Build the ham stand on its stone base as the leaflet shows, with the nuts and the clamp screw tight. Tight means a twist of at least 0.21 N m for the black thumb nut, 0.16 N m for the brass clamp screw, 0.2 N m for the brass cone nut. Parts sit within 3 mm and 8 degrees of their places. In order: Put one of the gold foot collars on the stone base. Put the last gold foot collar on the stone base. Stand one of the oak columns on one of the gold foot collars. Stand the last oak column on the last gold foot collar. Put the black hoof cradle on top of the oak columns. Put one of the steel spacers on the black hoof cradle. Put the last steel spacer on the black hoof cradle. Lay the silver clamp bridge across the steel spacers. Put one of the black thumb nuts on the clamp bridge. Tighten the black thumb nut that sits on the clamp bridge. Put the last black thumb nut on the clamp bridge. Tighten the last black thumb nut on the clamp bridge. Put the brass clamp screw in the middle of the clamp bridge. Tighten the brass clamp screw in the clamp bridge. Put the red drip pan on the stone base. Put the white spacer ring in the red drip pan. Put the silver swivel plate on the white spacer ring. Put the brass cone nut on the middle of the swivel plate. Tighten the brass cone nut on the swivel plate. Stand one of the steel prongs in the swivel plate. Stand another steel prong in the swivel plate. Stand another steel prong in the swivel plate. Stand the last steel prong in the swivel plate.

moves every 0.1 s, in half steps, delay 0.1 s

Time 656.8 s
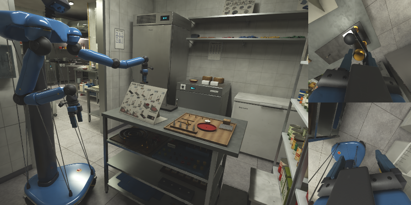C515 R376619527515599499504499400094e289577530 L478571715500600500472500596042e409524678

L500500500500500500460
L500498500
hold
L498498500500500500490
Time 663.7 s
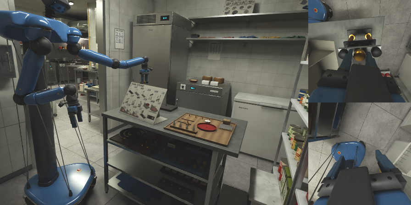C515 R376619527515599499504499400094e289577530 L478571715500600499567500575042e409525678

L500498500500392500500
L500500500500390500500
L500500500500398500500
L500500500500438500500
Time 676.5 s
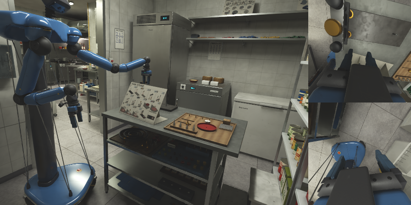C515 R376619527515599499504499400094e289577530 L485573692503600502585498447042e410534665

hold
L500500500500500500500
hold
hold
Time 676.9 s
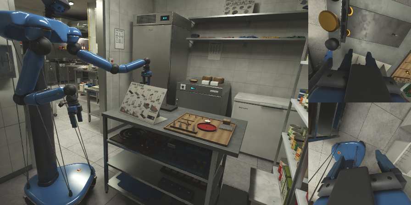C515 R376619527515599499504499400094e289577530 L485574690504600501586498450042e410535664

B504495500
B510485500
B517475500
B524467500
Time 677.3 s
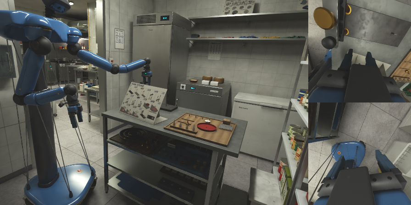C515 R378618524515599499504498400094e291577527 L487574687504600501586497449042e412535661

B529460500
B532455500
L502500498 B533453500
B533454500
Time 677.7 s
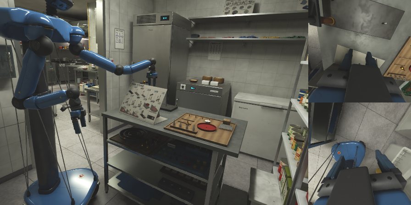C515 R391619504515599500503499400094e302577510 L500574667503600501586498449042e423535643

B530456500
B527461500
B523468500
B517477499
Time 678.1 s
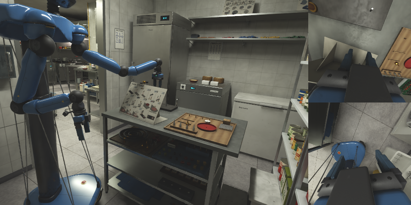C515 R403619484515599500504499400094e315577490 L512574648503600501586498449042e436535624

B509486499
B504495500
B503499501
B505497500
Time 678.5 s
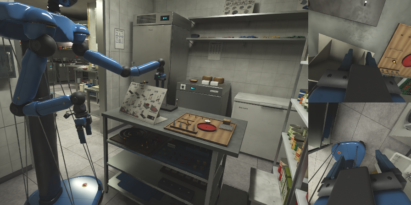C515 R407619479515599500503499400094e320577483 L516574642503600502586498449042e441535616

B509494500
B514492500
B518490500
B521488500
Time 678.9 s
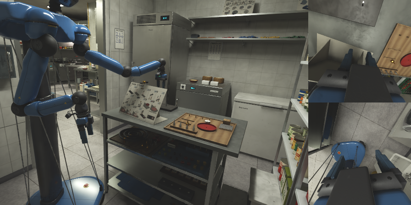C515 R411618477515599499503499400094e324577481 L520574640504600501586497449042e444535614

B523487500
B526486500
B528484500
B531482500
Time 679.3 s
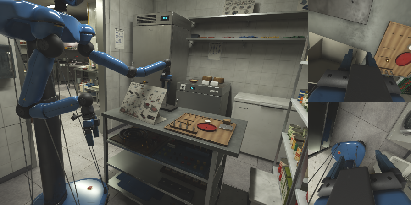C515 R422618470515599499503499400094e334577475 L531574634504600501586497449042e454535608

B533481500
B535481500
B536480500
B537479500
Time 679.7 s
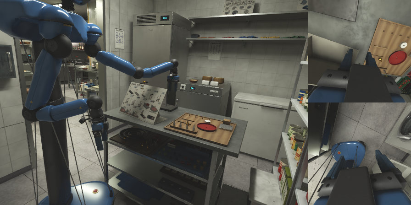C515 R436619461515599500503499400094e348577466 L546574624503600501586498449042e468535599

B538478500
B539478500
B538478500
B538478500
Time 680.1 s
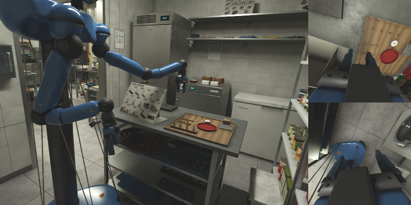C515 R453619451515599499503499400094e364577456 L562574614504600501586498449042e485535589

B538479500
B537480500
B535481500
B533481500
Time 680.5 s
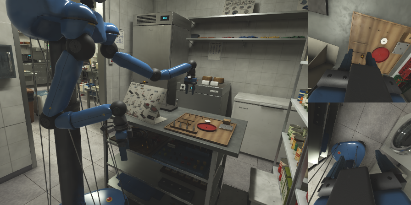C515 R469619441515599500503499400094e380577446 L578574604503600501586498449042e501535579

B531482500
B529484500
B526485500
B523486500
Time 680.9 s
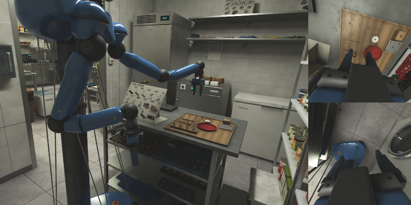C515 R482619433515599500503499400094e394577437 L591574596503600501586498449042e515535571

B520488501
B517491500
B514493500
B511494500
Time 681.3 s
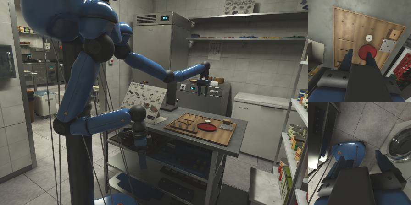C515 R490619427515599500503499400094e403577432 L600574591503600501586498449042e524535565

B507496500
hold
hold
hold
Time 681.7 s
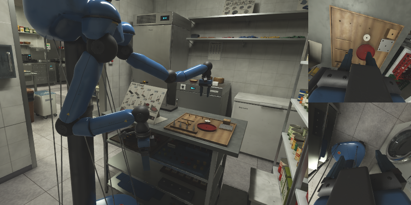C515 R493619426515599500503499400094e406577430 L602574589503600501586498449042e527535563

hold
hold
hold
hold
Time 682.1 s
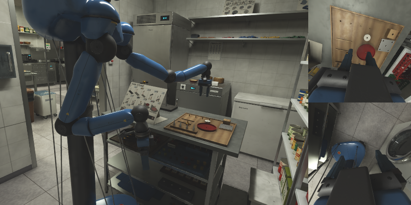C515 R493619426515599499503499400094e406577430 L602574590504600501586498449042e527535563

hold
hold
hold
hold
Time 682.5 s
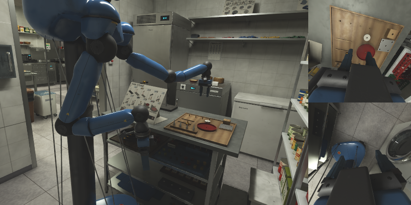C515 R493619426515599499503499400094e406577430 L602574590503600501586498449042e527535563

L492518484500490500480
L487540464498480500500
L479560450498474502500
L475568442498468502500
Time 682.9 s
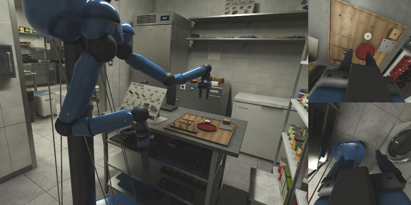C515 R493619426515599499503499400094e406577430 L600580585503600501591497458042e525540561

L473574435498466502500
L473574435498466500500
L473572437500466502500
L473572437500466502500
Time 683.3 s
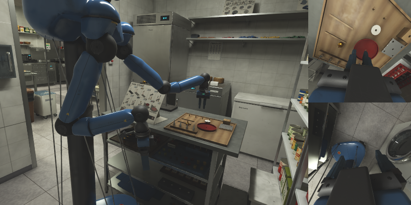C515 R493619426515599499503499400094e406577430 L594596571502600500599498483022e518553553

L473570439498468502500
L475568446498470502500
L481560458500476502500
L487550470500484500500
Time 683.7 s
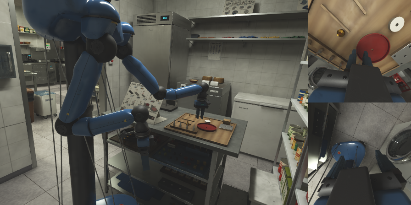C515 R493619426515599499503499400094e406577430 L588612558500600500600500507022e511562546

L492538482498492500500
L496526494498496500500
hold
L500504500
